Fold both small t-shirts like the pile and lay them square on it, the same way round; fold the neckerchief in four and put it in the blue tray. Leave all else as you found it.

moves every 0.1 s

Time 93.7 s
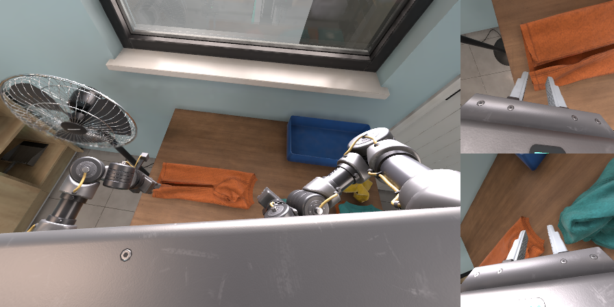C561 R542666300508582557578530445041e600605310 L422685316511597523586503449036e387626247

R540496504498488491503e550484483 L500500504493485493500e487488519
R543497504498487490500e549482481 L500500504494486494500e490488517
R544497503499486490500e547479479 L500501504494489495500e491490515
R544497503499486490500e544477479 L500502504495490496500e492490514
R545498503498486490505e537474484 L500503504495490497500e492490513
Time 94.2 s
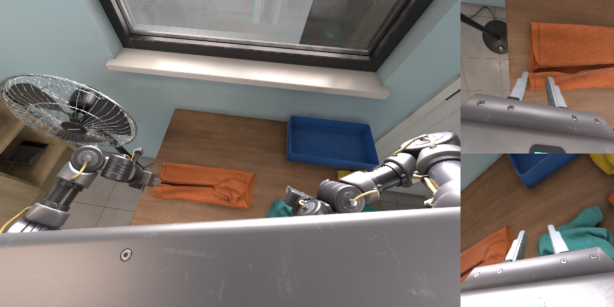C561 R563664302508582557592515465044e624596301 L422686318515598516595490470036e381621256

R542499503498487491500e529476488 L499504504496491497500e494492511
R538499503499489492500e520481492 L499504503497493497500e496495508
R524500501499493495500e514494488 L500502502498496498500e498498504
Re511505482
R502501499e510512476
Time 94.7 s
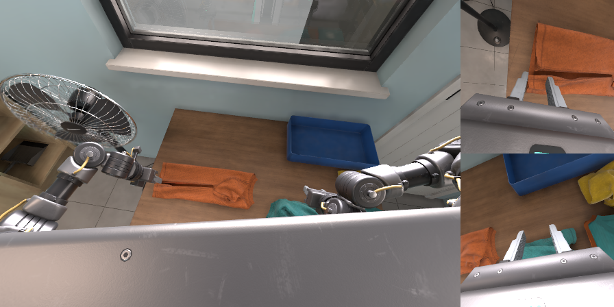C561 R578664303508582557598504480049e635589295 L422687320517598513597485481036e379618259

Re508513476
Re507513476
Re505513477
Re504513478
Re503513478
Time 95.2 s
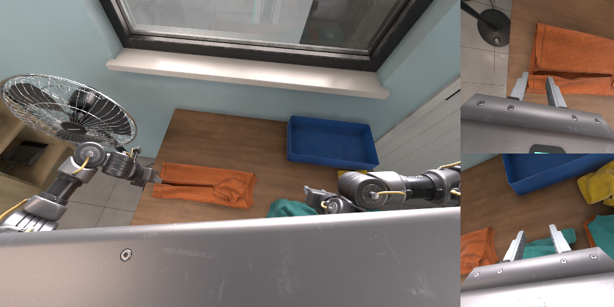C561 R578664303508582557598504480049e638595283 L422687320517598513597485481036e379618259

Re502514478
R504499500500499499500 L500500500500499500500
R510499501500497498500e500507487 L500501501499497500500e498497503
R514499502500496497500e500512480 L500502502498497499500e497496505
R513500501500497497500e500510483 L500501502499498499500
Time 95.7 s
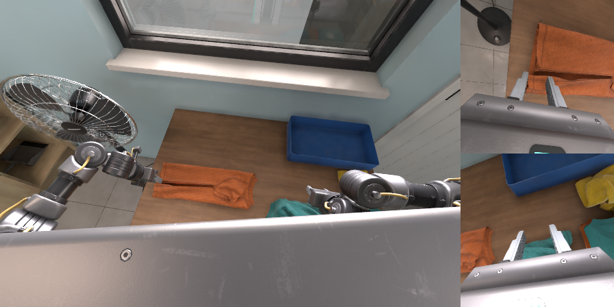C561 R581664303508582557599502483049e639601274 L422687320517598512598485484036e379618260

R509500500500498497500e502502493 L500501500499498499500e496496503
R505499500
hold
hold
hold
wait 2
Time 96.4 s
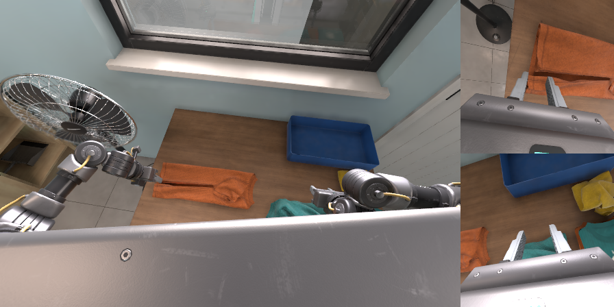C561 R584663304509582557599499485049e640601272 L422687320518598512598484486036e378617261

Le506506497
L500500501e512511495
Le512511495
hold
hold
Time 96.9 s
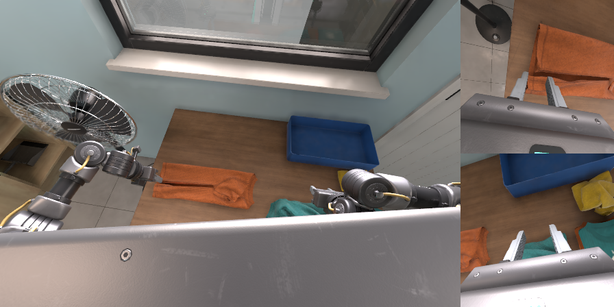C561 R584663304509582557599499485049e640601273 L422687320518598512598483486036e382620259

hold
L500500500501508501500e493493504
L501500500503517502500e486486508
L500500500503521502500e483482511
L500500499503521502500e484481512
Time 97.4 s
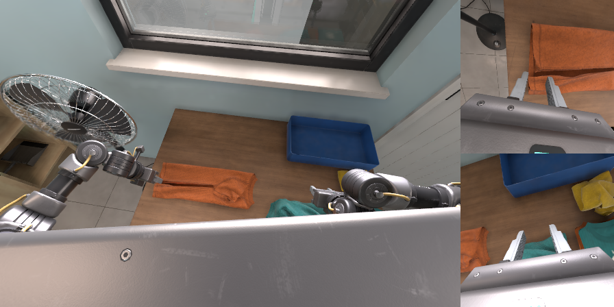C561 R584663304509582557599499485049e640601273 L422688320518598511595486471036e377616262

L500500500503520502500e485481512
L500500500503521502500
L500501500503521501500
L500501500503521501500
L500501500503521502500
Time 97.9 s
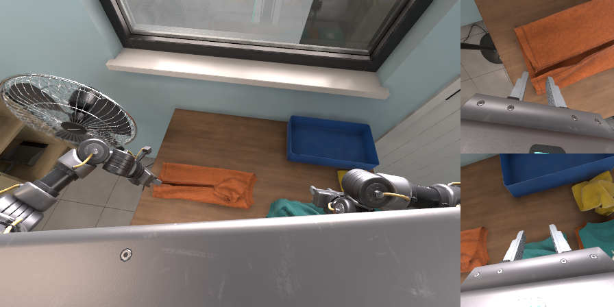C561 R584663304509582557599499485049e640601272 L422688320519598509576492436036e373610266

L500500500503521502500
L500500500503520502500
L500501500503520502500
L500501500503521502500
L500501501503521502500
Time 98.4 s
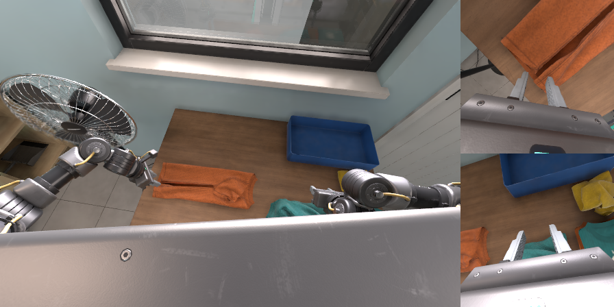C561 R584663304509582557599499485049e640601272 L422688321519598508548498412036e373609268

L500500500503520502500
L501501500503520502500
L500501500503521502500
L500501500503521502500
L500501500503521502500
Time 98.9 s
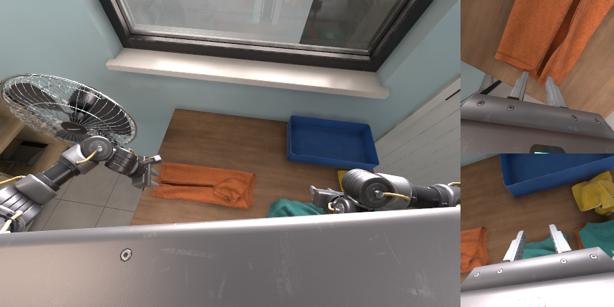C561 R584663304509582557599499485049e640601273 L422689321518598506513504401036e373607270

L500501500503521502500
L500501500503520502500
L500501500503520501500
L500501500502520501500
L500501500502521501500
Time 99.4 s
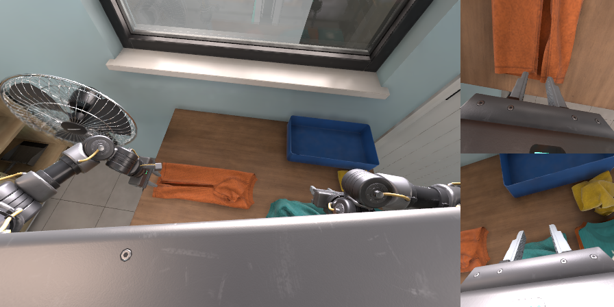C561 R584663304509582557599499485049e640601272 L422689321517598505480508402036e373606272

L501501500503521500500
L501501500503521500500
L500501500503521500500
L500501500502521500500
L500501500502520500500
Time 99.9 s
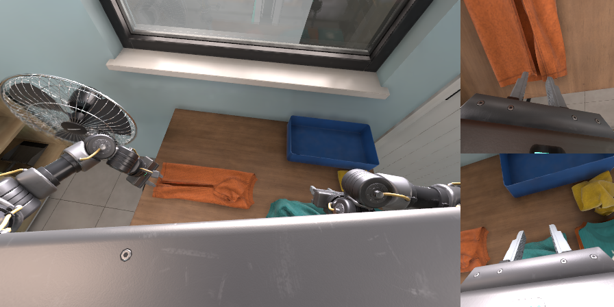C561 R584663304509582557599499485049e640601273 L423690321518598503443512419036e373605274

L500501500503520501500
L500501500503521501500
L500501500503521500500
L501502500503521500500
L500502500503521500500
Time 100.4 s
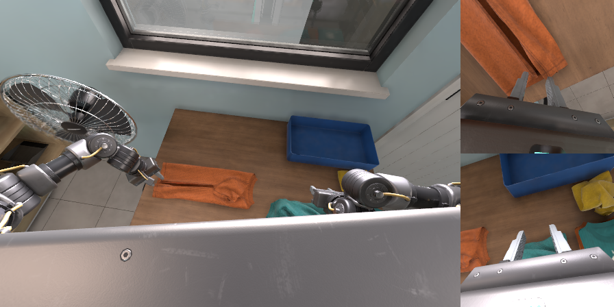C561 R584663304509582557599499485049e640601273 L423691321518598501418515445036e373603276

L500501500502521501500
L500501500502520501500
L500501500503521500500
L500502500503521500500
L500502500503520500500
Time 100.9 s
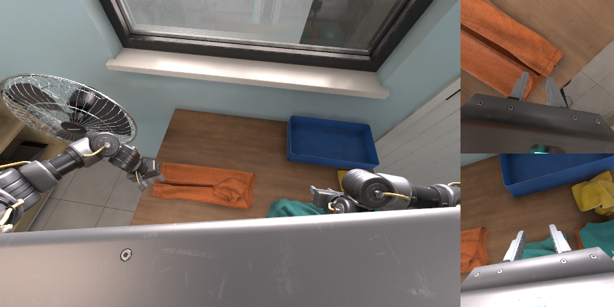C561 R584663304509582557599499485049e639601272 L423692321517599499403516480036e373602279

L501502500502520500500
L500501500502521501500
L500501500503520501500
L500501500502512500500
hold
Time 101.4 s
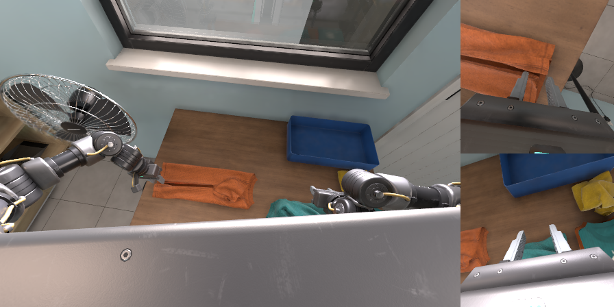C561 R583663303509582557599499485049e639601272 L423692321516599498402516512036e374601281

hold
L500500500500500500500
hold
L500501500500500500503
L500504499500500501500
L499507499500501501503
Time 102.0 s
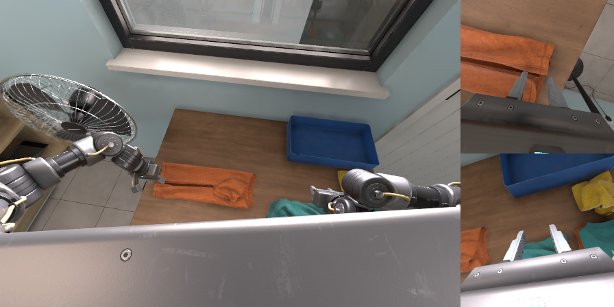C561 R584663304509582557599499485049e640601272 L423693321515599498402516513039e374601281

L499508499501501501500
L499508499501501501500
L500508499
L500506500500500501500
hold
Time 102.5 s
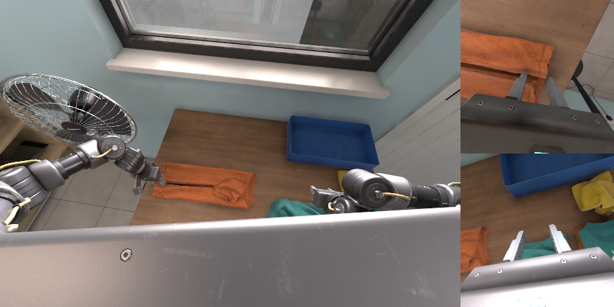C561 R584663304509582557599499485049e640601273 L423697321514599498402514514040e375603281

hold
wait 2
L500501500
L500502500
L501503500
L500503500
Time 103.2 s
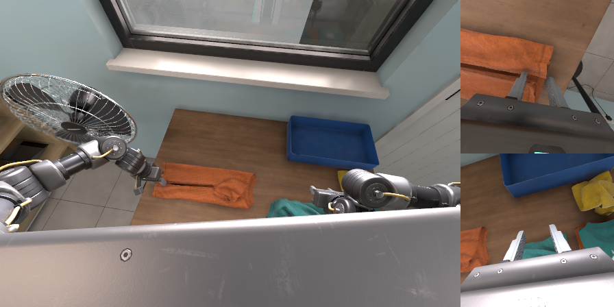C561 R584663304509582557599499485049e640601273 L422698321513599498402513514040e376603281

L500503500
L501503500
L502503500
L503503499500500499496
hold
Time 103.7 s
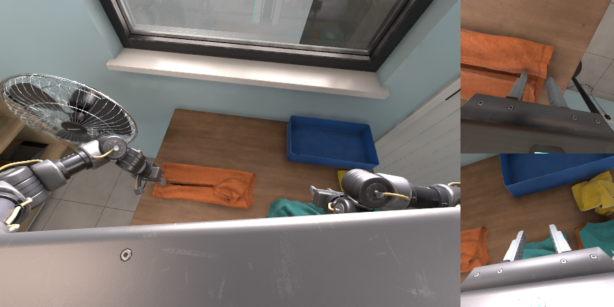C561 R584663304509582557599499485049e640601273 L423698321513599498402513514036e376604281

L505502499500501499492
hold
L505501499500500499494
hold
L503502499500500499494
